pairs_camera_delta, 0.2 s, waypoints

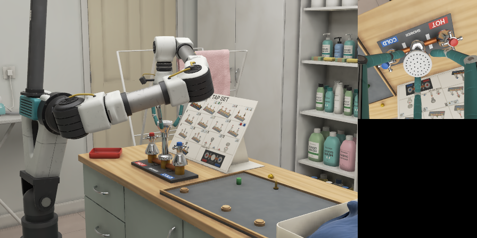R -53 20 1905, 1 98 18, 29 -18 94, 63, tips 0 -38 199, 34 18 199, -32 20 199. Base. Camera 1430, -1 -98 -18

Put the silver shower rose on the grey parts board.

position x=+1 y=+0 z=+1 rotation rx=+0.0 ry=+2.0 rz=+0.4 grip=+2 thumb thumb_x=+0 thumb_y=-2 thumb_z=+1 index index_x=+1 index_y=+1 index_z=+0 middle middle_x=-2 middle_y=+0 middle_z=+0 | base forward=+0 left=+0 turn_left=+0.0
